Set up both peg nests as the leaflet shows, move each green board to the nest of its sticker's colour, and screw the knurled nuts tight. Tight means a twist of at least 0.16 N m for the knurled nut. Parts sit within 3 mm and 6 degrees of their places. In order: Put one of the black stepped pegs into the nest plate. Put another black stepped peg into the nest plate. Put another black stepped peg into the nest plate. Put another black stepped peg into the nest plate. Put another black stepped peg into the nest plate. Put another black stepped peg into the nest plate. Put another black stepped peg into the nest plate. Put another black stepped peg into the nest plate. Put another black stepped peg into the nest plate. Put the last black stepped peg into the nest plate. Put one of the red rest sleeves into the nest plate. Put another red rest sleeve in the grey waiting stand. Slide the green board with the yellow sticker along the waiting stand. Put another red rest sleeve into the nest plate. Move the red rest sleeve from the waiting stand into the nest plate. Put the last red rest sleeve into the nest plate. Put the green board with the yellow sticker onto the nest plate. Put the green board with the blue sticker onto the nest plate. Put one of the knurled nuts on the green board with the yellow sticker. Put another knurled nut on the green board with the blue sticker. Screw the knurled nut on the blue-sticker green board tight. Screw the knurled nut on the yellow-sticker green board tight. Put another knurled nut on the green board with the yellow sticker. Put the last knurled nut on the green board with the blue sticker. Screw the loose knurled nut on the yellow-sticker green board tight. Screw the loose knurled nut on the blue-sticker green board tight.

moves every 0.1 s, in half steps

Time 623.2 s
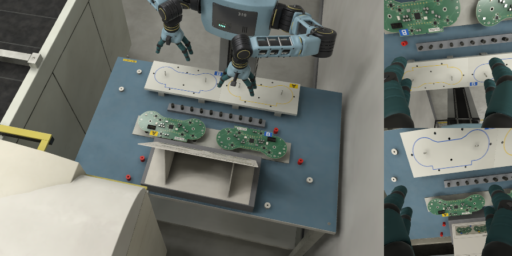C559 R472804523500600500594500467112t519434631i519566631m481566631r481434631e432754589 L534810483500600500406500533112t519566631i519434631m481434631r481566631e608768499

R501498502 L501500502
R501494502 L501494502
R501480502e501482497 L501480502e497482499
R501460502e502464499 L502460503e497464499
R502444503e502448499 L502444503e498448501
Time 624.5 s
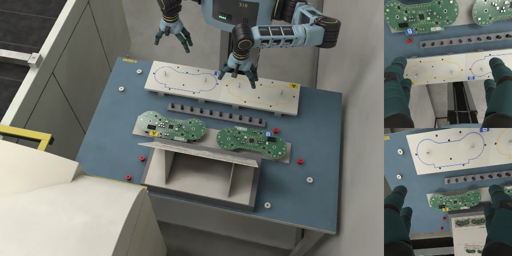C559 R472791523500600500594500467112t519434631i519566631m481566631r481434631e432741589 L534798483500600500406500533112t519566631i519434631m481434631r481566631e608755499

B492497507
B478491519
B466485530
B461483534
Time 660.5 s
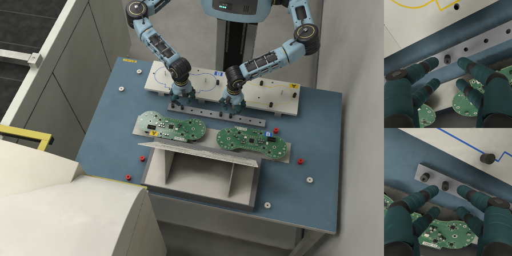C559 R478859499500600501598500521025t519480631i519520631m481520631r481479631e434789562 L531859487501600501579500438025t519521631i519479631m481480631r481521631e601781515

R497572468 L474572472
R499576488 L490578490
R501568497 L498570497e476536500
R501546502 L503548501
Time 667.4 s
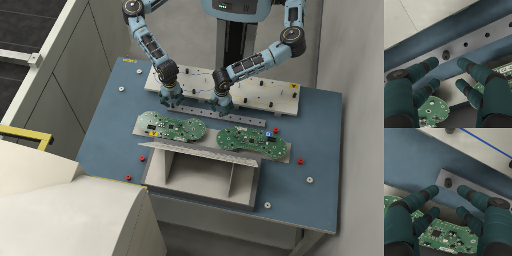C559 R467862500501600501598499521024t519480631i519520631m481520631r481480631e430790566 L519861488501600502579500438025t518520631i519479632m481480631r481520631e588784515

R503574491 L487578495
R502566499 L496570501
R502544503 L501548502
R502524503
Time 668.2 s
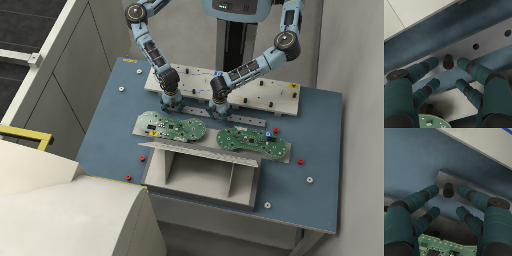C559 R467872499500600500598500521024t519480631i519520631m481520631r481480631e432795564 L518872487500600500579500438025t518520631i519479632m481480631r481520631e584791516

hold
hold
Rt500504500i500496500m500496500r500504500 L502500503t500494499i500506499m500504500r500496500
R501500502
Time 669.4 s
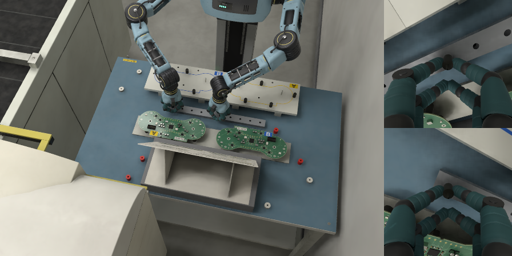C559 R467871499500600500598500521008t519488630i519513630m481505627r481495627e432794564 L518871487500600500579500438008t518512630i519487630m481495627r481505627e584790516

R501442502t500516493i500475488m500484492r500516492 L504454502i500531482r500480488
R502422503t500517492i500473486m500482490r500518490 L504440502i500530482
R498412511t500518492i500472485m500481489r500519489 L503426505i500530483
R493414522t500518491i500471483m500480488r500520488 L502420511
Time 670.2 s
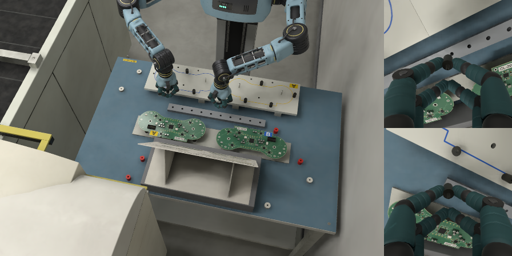C559 R461853509500600499598500521008t519488630i519513630m481505628r481495628e424787574 L519854494500600500579500438008t518512630i519487630m481495627r481505627e590780515

R437498624t500516493m500483491r500517491 L524492605
R434500630i500475487m500484491r500516491 L526500616
R433502631 L528502622
R434502630 L530504621e521482502
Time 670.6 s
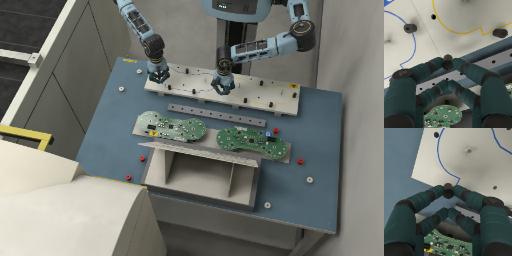C559 R451853529500600499598500521008t519488630i519513630m481505628r481495628e415786594 L523853511500600499579500438008t518512630i519487630m481495627r481505627e596776515

R441504616t499515494i500476488m500485492r500515492 L528502607e514484503
R453502598t499514494 L523502586
R471502564i500477488 L515502557
Rt500514494i500477489m500486493r500514493
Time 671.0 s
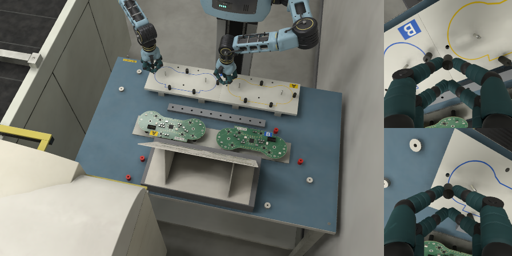C559 R443853543500600499598500521008t518488630i519513630m481505628r481495628e413787612 L526853524500600500579500438008t518512630i519487630m481495627r481505627e598774516

hold
R501500504t500513494i500478489m500487493r500513493
hold
Rt500512495i500479490m500488494r500512494
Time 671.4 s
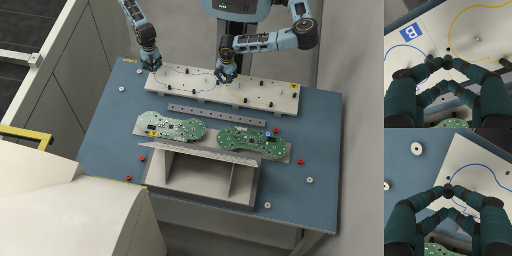C559 R443854544500600500598500521009t518488630i519513631m481505628r481495628e413787614 L526854525500600500579500438008t518512630i519487630m481495627r481505627e598774516

hold
hold
hold
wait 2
R504516502 L504518502
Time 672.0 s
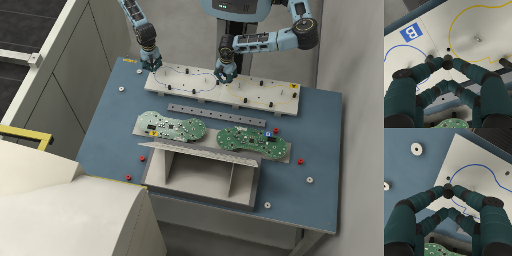C559 R443854544500600500598500521009t518488630i519513631m481506628r481494628e413787614 L526854525500600500579500438008t518512630i519487630m481495627r481505627e598774516

R504534502i500480490m500489494r500511494 L504536502
R504548502 L504548502
R504550502 L503550501
R504544502i499480490 L503544501498498501500
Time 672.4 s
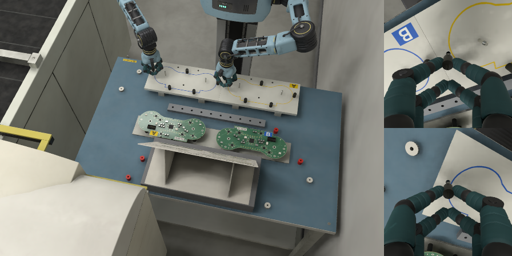C559 R443861544500600500598500521009t518488630i519513631m481506628r481494628e413788612 L526861525500600501579500438008t518512630i519487630m481495627r481505627e597777515

R502534503 L504534502
R501520502 L504520502
L504510502
hold
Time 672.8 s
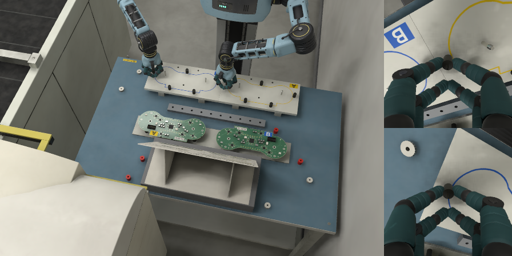C559 R443864544500600500598500521009t518488630i519513631m481506628r481494628e413788611 L527864525500600500579500439008t518512630i519487630m481495627r481505627e597780515

hold
hold
R504508502t500509496i499484493m500491495r500509495 L501508502t500487494i500523488m500514492r500486492
R504514502t500503499i500495498m500497499r500503499 L501514502t500495499i500508497m500505498r500495498
R502514503t500499500i500501500m500501500r500499500 L501514502t500501500i500499500m500499500r500501500
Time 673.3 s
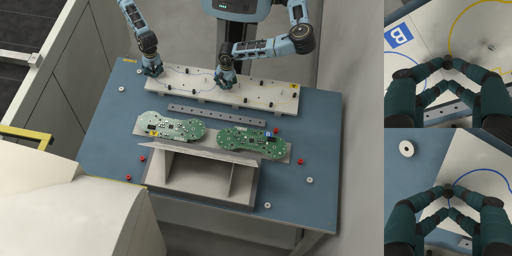C559 R443865544500600500598500521010t518488630i519513631m481506628r481494628e413789611 L527865525500600500579500439009t518512630i519487631m481495627r481506627e596780515

R501508502t500497500i500503500m500503500r500497500 Lt500503500i500497500m500497500r500503500
R501502502t500495500i500505500m500505500r500495500 L502500503t500505500i500495500m500495500r500505500
R501498502t500485500i500515500m500516502r500484502 L502496503t500514500i500486500m500484502r500515502
R503496501t500488500i500511500m500517502r500483502 L503484501i500488500m500483503r500516503
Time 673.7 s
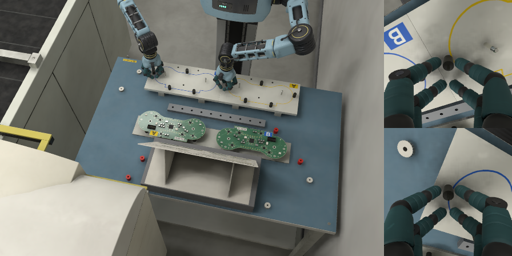C559 R443867544500600500598500521023t518480631i519520631m481512629r481488629e413789611 L526866525500600500579500439022t518519631i519481631m481488628r481512628e596781515

R503494501t500492500m500514502r500486502 L503470501t500508500i500492500m500486502r500514502
R503488501m500508501r500492501 L503448501m500492501r500508501e505468504
R501478502 L506432501r500505501
R502460503 L517432493500494500500m500497501
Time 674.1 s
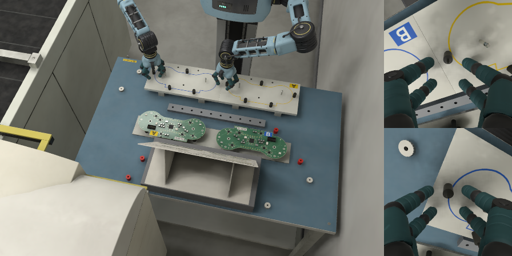C559 R443865544500600500598500521038t518473631i519527631m481526631r481474631e413789611 L527860525500600500579500439038t518527630i519473631m481475630r481525630e598777515

R501444502 L533444485500488500500
R503436498m500501500r500499500 L562466467502476499500
R502440492501496502500 L585484451502464499500
R502454479501490502500 L608496438502456499500
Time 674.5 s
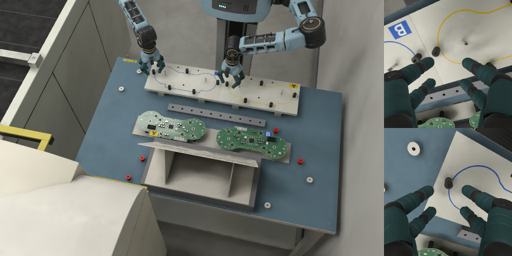C559 R443858544500600500598500521038t518473631i519527631m481527631r481473631e413787613 L532853522500600500584500445038t518527630i519473631m481473631r481527631e607773516

R501470463501482502500 L620502432500450500500e610500529
R501484441500474500500 L628504429499448498500e610502536
R498494423500466500500e506492423 L630504428499446498500e604504542
R499500406500458500500 L630504428499446498500e598508547
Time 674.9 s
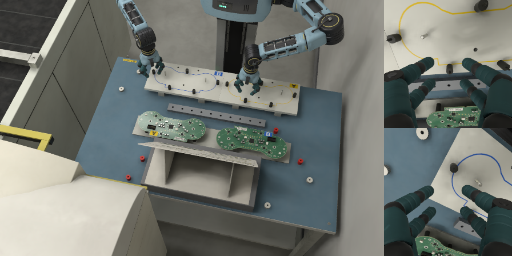C559 R443853536500600501594500533038t518473631i519527631m481527631r481473631e413787606 L552853509499600500596501472038t518527630i519473631m481473631r481527631e624774521

R496502396498452501500 L632506426499446498500e590512550
R497504390499450503500 L632504426499446498500e581512551
R496504389498450501500 L632504426499446498500e570514549
R496504389498448501500 L632504426499444498500e562516547
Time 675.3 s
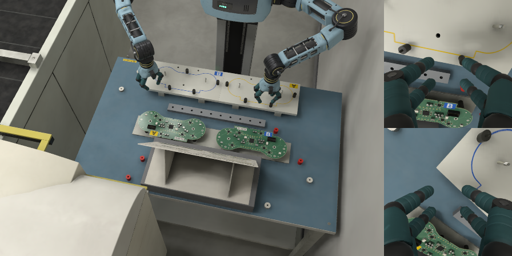C559 R442854519500600502583499556038t518473631i519527631m481527631r481473631e417786590 L572854497499600500600501501038t518527630i519473631m481473631r481527631e638776530

R496504389498448501500 L630504425499444498500e551516543
R495506387497448502500 L630504425499446498500e538512534
R495506387497450502500 L630504425501446497500
R496506389497450502500 L632504426501446497500
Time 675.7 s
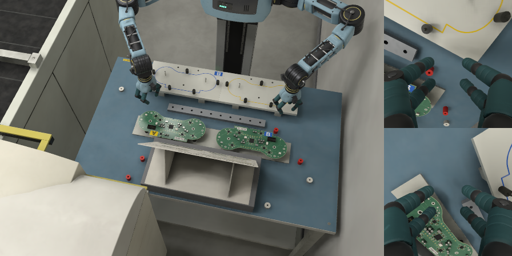C559 R441855501500600502564499577038t518473631i519527631m481527631r481473631e424787574 L592855485500600500595500530038t518527630i519473631m481473631r481527631e646778536

R495504394498452501500 L628504429499446498500
R497504407498456501500 L617504434499452498500
R498504426498464501500 L600502444499458498500
R497502453 L567502464499472498500
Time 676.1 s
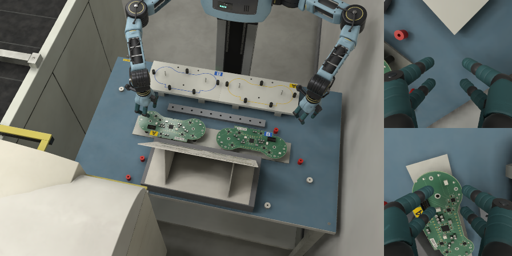C559 R440855486500600502544498590038t518473631i519527631m481527631r481473631e435789561 L611856474500600501584500555038t518527630i519473631m481473631r481527631e648780538

R497500478497488502500 L535498481
R497500492
hold
hold
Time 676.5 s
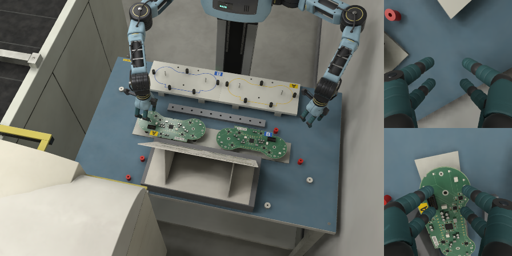C559 R440855482499600501539500592038t518473631i519527631m481527631r481473631e438790558 L616856471500600500580500560038t518527630i519473631m481473631r481527631e648780538

R499500503
hold
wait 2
L497498502
hold
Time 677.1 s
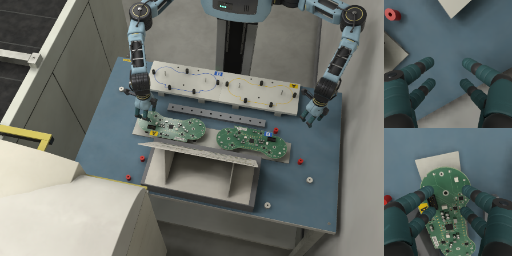C559 R440856482498600501539500592038t518473631i519527631m481527631r481473631e438790558 L616856471500600500580500560038t518527630i519473631m481473631r481527631e648780538

hold
hold
hold
B506500500
B516500500
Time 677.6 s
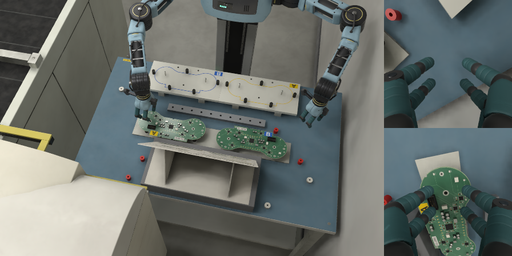C559 R440855482498600500539500592038t518473631i519527631m481527631r481473631e438790558 L615856471500600500580500560038t518527630i519473631m481473631r481527631e648780537

B527500500
B536500500
B543501500
B548501499
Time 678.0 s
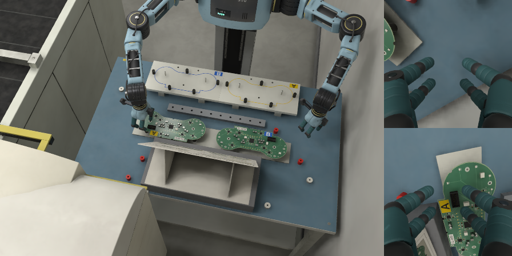C559 R436856468499600501539500592038t518473631i519527631m481527631r481473631e435790544 L612856456500600500580500560038t518527630i519473631m481473631r481527631e644780523

B550501499
B548500500
B544500500
B538500500
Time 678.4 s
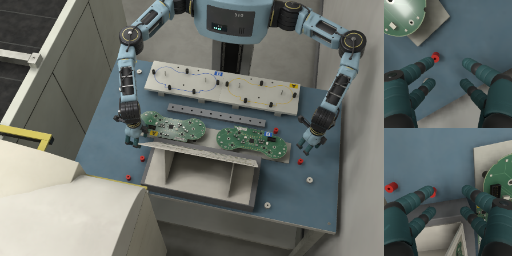C559 R432856448498600501539500592038t518473631i519527631m481527631r481473631e430790525 L607856437500600500580500560038t518527630i519473631m481473631r481527631e640780504

B529501500
B518501500
hold
hold
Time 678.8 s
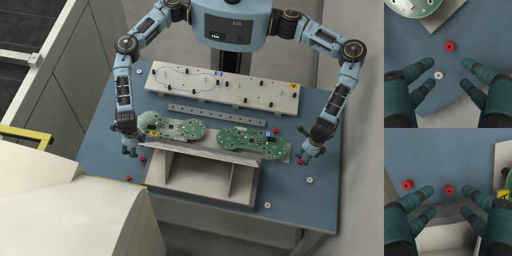C559 R430856439498600501539500592038t518473631i519527631m481527631r481473631e427789517 L606856428500600501580499560038t518527630i519473631m481473631r481527631e639780496

hold
hold
hold
hold
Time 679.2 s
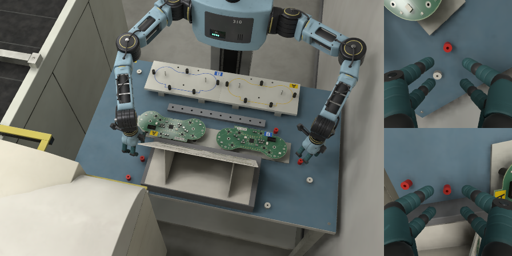C559 R430855441499600501539500592038t518473631i519527631m481527631r481473631e428790516 L606856429500600500580500560038t518527630i519473631m481473631r481527631e638780495

hold
hold
hold
hold
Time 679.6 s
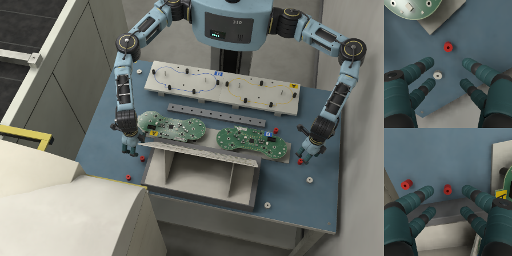C559 R430855440498600501539500592038t518473631i519527631m481527631r481473631e428790516 L606856429500600500580500560038t518527630i519473631m481473631r481527631e638780496

hold
R498526501 L500524500
R498552501 L501552502
R498584501 L501584502
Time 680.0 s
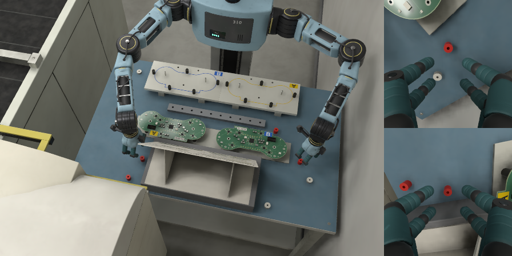C559 R430859440499600501539500592038t518473631i519527631m481527631r481473631e429791516 L606859429500600500580500560038t518527630i519473631m481473631r481527631e638781495

R500602500 L501602502
R498600501 L501598502498500501500
R501584502 L499582503
R501552504 L499552503
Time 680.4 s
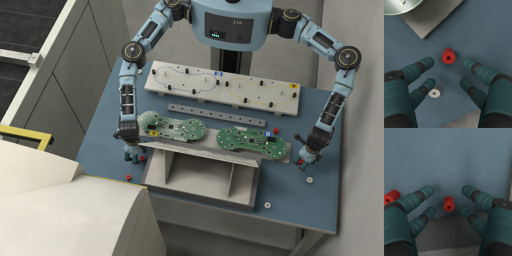C559 R430874440499600501539499592038t518473631i519527631m481527631r481473631e433799514 L606874428500600501580500560038t518527630i519473631m481473631r481527631e635786492

R501526504
hold
hold
hold
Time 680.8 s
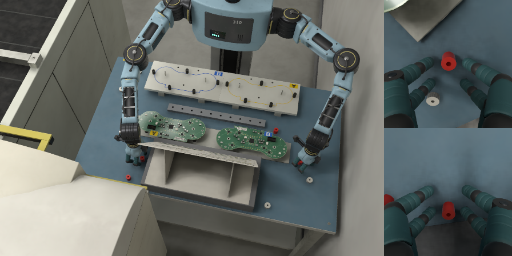C559 R430877440499600501539500592038t518473631i519527631m481527631r481473631e434801514 L606877428500600500580500560038t518527630i519473631m481473631r481527631e635787491

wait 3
R498498504
R496498505
hold
hold
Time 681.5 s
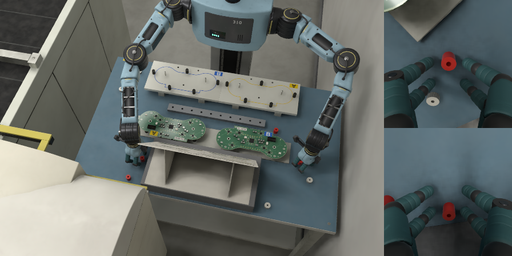C559 R430877440498600501539500592038t518473631i519527631m481527631r481473631e434801514 L606877428500600500580500560038t518527630i519473631m481473631r481527631e635787491

hold
hold
R501500504t500511500i500489500m500488500r500512500 L499500503t500489501i500512500m500512500r500488500
hold
Rt500511500i500489500m500489500r500511500 Lt501489500i500511500m500512500r500489500
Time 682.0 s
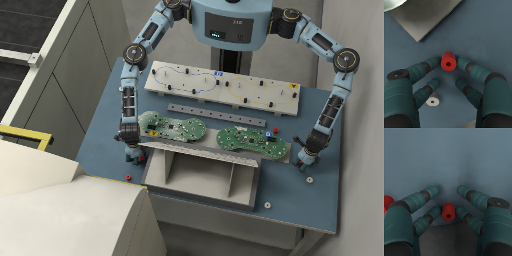C559 R430877440498600501539500592020t518482631i519519631m481518631r481482631e434801514 L606877428500600500580500560020t518518631i519482631m481482631r481518631e635787491

R499498503t500505498i500491497m500491497r500509497 L499498503t501494498i500509497m500510497r500490497
Rt500512495i500481492m500480491r500520491 Lt500486494i500521491m500521490r500479491
Rt500518491i500472484m500470483r500530483 Lt500479490i500531483m500529483r500471483
Rt500517491i500474484m500468481r500532481 Lt500481491i500529484m500523487r500478487
